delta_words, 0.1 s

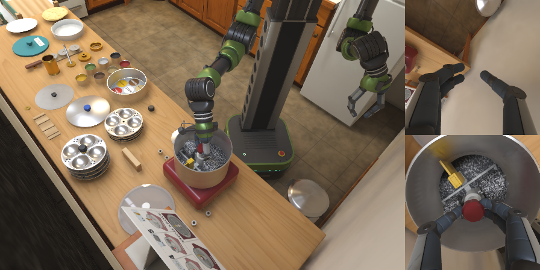R 45 841 586, 1 100 1, -24 0 97, 32, tips 0 -25 145, 12 22 146, -12 26 147. L 604 726 682, -9 94 -34, 97 1 -22, 28, tips 0 23 146, 12 -23 147, -12 -22 146. Base. Camera 1064, 4 79 61, 100 -5 0

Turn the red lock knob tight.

R right 3 tipnear 1 cw 6 close 15t500517495i500491497m500484496 L right 1 tipaway 0 close 1t500500500i500500500 B500500500
